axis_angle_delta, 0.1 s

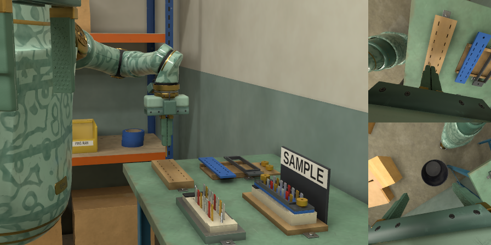R 340 -482 337, 0 0 -100, 0 100 0, 110. L 312 323 107, 0 0 -100, 92 40 0, 1. Base. Camera 528 -878 384, -14 97 -18, 99 14 1

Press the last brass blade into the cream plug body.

right position: 0.1 0.0 0.0
left position: 1.6 -3.5 0.6; rotation: -0.17 0.94 -0.31 0.2
